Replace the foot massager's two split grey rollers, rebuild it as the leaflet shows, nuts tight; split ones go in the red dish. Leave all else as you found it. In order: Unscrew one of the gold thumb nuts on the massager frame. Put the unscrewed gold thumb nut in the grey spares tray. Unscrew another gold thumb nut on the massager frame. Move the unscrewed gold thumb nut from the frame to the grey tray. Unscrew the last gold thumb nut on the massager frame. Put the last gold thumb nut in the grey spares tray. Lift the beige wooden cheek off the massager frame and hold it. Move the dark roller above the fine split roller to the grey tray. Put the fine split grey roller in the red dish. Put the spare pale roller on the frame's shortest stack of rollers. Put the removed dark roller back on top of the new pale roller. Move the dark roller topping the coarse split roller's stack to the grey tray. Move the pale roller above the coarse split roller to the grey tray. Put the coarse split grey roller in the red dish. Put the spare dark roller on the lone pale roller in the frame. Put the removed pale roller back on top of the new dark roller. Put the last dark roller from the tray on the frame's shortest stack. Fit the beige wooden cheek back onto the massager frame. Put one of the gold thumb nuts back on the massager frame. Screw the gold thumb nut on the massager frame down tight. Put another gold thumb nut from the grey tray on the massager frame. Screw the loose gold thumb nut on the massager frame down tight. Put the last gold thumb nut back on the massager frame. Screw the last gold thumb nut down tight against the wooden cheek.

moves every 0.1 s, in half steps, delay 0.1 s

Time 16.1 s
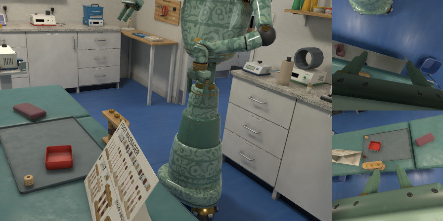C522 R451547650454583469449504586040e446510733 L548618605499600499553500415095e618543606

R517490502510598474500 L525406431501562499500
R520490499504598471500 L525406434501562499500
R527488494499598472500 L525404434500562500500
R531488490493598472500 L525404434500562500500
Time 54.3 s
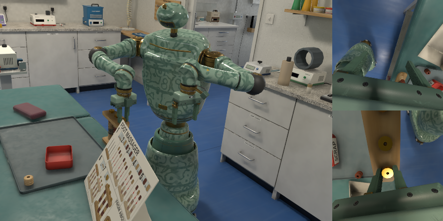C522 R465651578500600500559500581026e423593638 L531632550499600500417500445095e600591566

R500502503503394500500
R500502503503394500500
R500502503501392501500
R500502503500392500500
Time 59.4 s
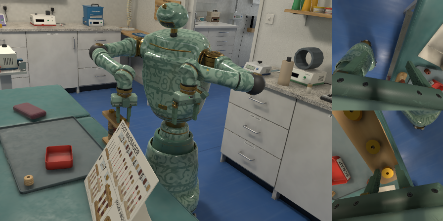C522 R465651578500600500599500515036e424586638 L531632550499600500417500445095e600590566

R499498501497608500500
R499498501499606501500
R501498501500606500500
R501498501499606499500
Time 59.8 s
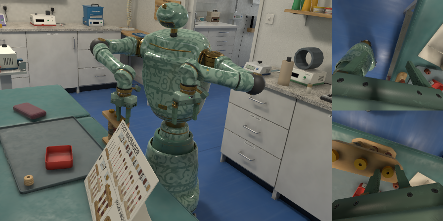C522 R465651579500600500579500439036e426579637 L531632550500600500417500445095e600590566

R501498501499606499500
R500498500499588499500
R500498500500546500500
hold
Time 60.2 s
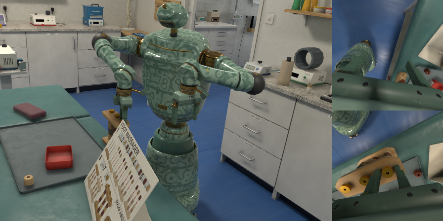C522 R465651578500600500530500405036e427574637 L531632550499600500417500445095e600590566

hold
R501498501500498500485
hold
hold
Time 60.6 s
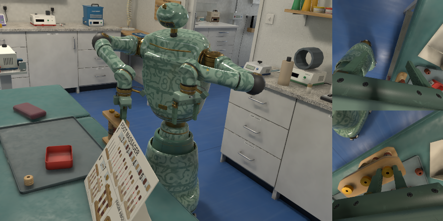C522 R465651578500600500530500405026e428574637 L530632550500600500417500445095e600590566

hold
R501498501500480500494
R501498501500436500500
R501500501500402500500
R500500503501392499500
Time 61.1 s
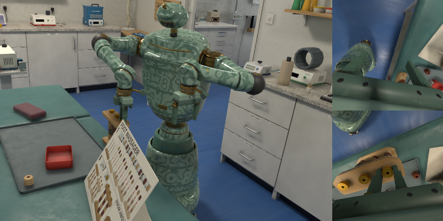C522 R465651578500600500559500419026e426578637 L530632550499600500417500445095e600590566

R500500503501390499500
R499500501501390501500
R499500501501390501500
R499500501501392501500
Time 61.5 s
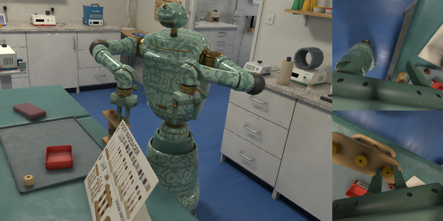C522 R465651578500600500599500489026e424585638 L531632550499600500417500445095e600590566

R499500501501392501500
R499500501501390501500
R499502501501390501500
R499502501501390501500
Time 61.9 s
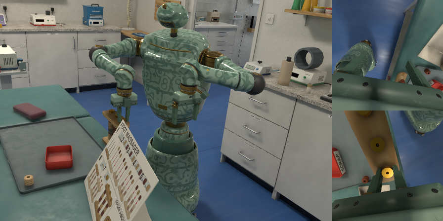C522 R465651578500600500576500565026e423592638 L531632550499600500417500445095e600590566

R499502501503392500500
R499502501503390500500
R500502503500390500500
R500502503500390500500
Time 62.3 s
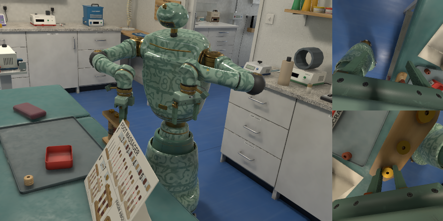C522 R465651578500600500504500600026e424598638 L531632550499600500417500445095e600590566

R499502501503390500500
R499502501503390500500
R499502501500390500500
R499504501500390500500
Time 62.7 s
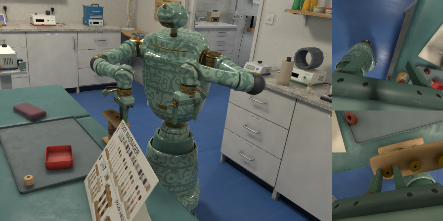C522 R465651578500600500429500570026e425604639 L531632550499600500417500445095e600590566

R500504503501390501500
R499504501501392501500
R499504501503390500500
R500504503503390500500
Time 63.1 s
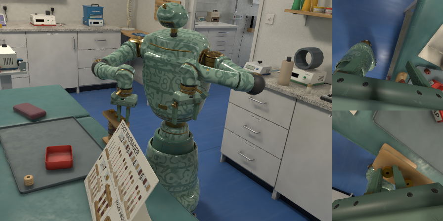C522 R465651578500600500400500495026e427609639 L531632550499600500417499445095e600590566

R500504503500390500500
R500504503501390499500e516534503
R500502503503412500500
R500498503501454501500
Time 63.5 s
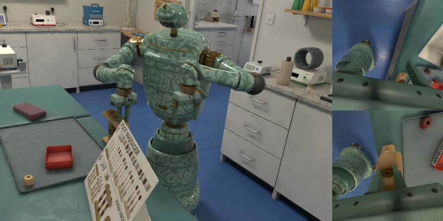C522 R465651578500600500434500424026e430615639 L531632550499600500417500445095e600590566

R500496503
hold
hold
hold
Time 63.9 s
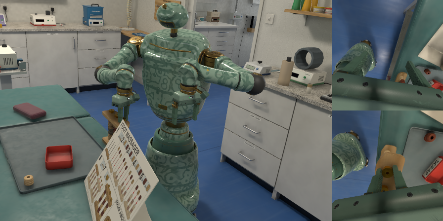C522 R465650578500600500444500417026e430615639 L531632550499600500417500445095e600590566

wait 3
R499482501500504500500
R493468502500510500500
R480464504500524500500
R466470504500540500500
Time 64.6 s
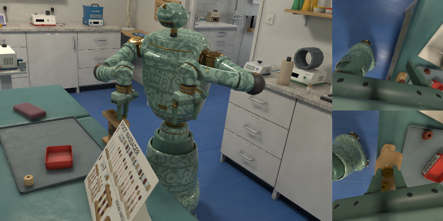C522 R463645579500600500437500422026e428610639 L530632550499600500417499445095e600590566

R447482508499562499500
R433492512499582499500
R424504515499596499500
R422516518499602499500
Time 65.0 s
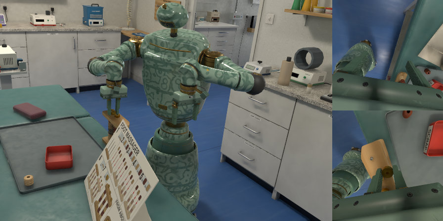C522 R449644580500600499405500470026e418605645 L530632550499600500417499445095e600590566

R423526522499602501500e457504542
R426532525499600501500
R428540526499602501500
R430544526499602501500
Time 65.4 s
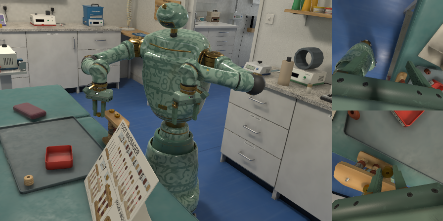C522 R432651585500600499411500545026e409606654 L530632550499600500417500445095e600591566

R435548527500602500500
R436550529500604500500
R439552531500604500500
R442552531499602501500
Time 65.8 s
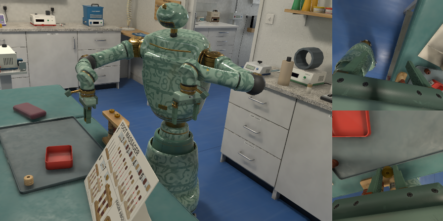C522 R418662591500600500468500595026e403608662 L530632550499600500417500445095e600591566

R443554530499602501500
R448556528500602500500
R449556529500602500500
R450556528499600501500
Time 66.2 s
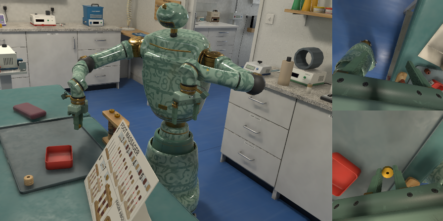C522 R406675597500600500544500590026e401612668 L530632550499600500417500445095e600591566

R456554525499596501500
R460552523499588501500
R471544517499566501500
R482536511499542501500
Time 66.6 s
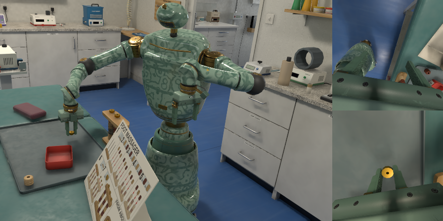C522 R398686601500600500589500547026e400616672 L530632550499600500417500445095e600591566

R492528506500520500500
R497520503500506500514
R501510501
hold
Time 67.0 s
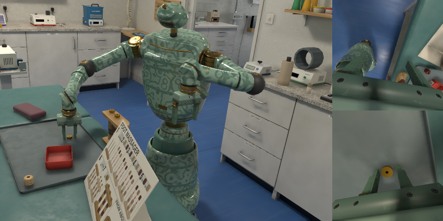C522 R397691602500600500592500538040e401618672 L530632550499600500417500445095e600591566

hold
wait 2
R500480500
R504462498500504500500
R517454494497518500500
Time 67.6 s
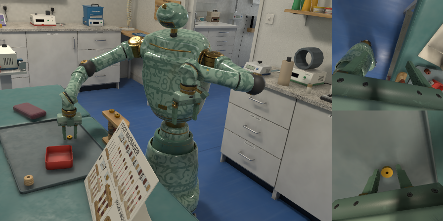C522 R397688601500600500593500538040e400616672 L530632550500600500417500445095e600591566

R531450487497534500500
R551434479499552499500
R569418471497568500500
R579410469499574501500
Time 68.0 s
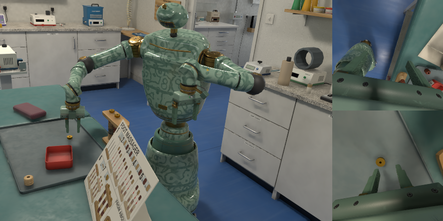C522 R405676598500600498600500508040e399610670 L530632550500600500417500445095e600591566

R585410469497576500500
R589414470499576499500
R594418474499574499500
R599422477500574500500
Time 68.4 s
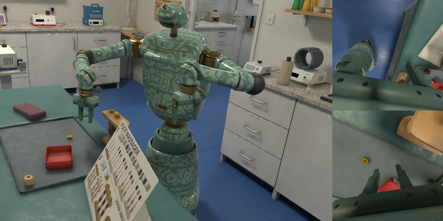C522 R424657592499600498588500453040e401597661 L530632550500600500417500445095e600591566

R604432484500576500500
R604450492500572497500
R599468501501564496500
R581488506501552496500
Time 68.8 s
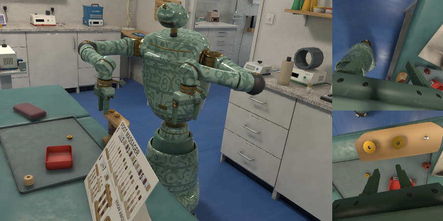C522 R446645590498600499551500414040e409584651 L531632550500600500417500445095e600591566

R559502510500536497500
R533506508500518497500
R510500504500506497500
hold
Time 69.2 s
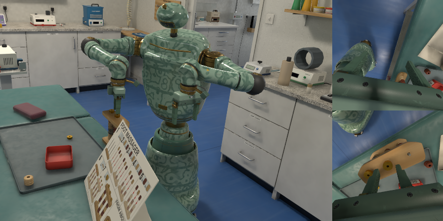C522 R456645592500600500531500405040e411582648 L530632550500600500417500445095e600591566

hold
R503514500500500500495
R503526500
R500530500
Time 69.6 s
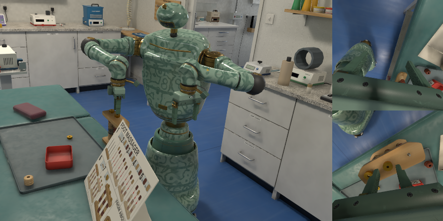C522 R456647592500600500530500405035e411584648 L531632550499600500417500445095e600591566

R500526500
R501514501
R501504501
hold
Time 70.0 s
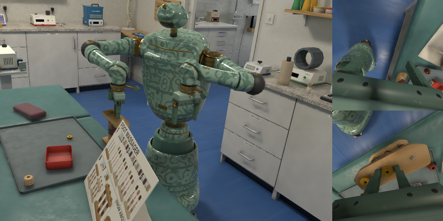C522 R456651591500600500530500405035e411586648 L530632550499600500417500445095e600591566

R499500501500500500482
hold
R501498501
hold
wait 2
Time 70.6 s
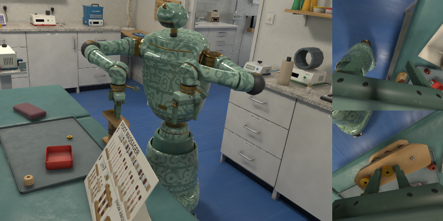C522 R456651591500600500530500405032e411586648 L531632550499600500417500445095e600591566

hold
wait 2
R500500500500498500490
R500502500500496500500
R500502500500490500500
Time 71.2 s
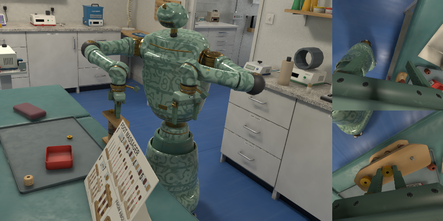C522 R456651591500600500531500405025e412587648 L531632550499600500417499445095e600591566

R500502500500480500500
R499502501500466500500
R499502501500450500500
R499504501500424500500
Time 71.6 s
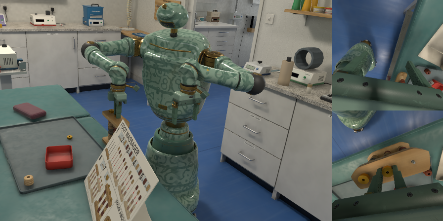C522 R456651591500600500553500415025e411588648 L531632550499600500417500445095e600591566

R499504501500402500500
R500502503500390500500
R500502503503388500500
R500502503503390500500
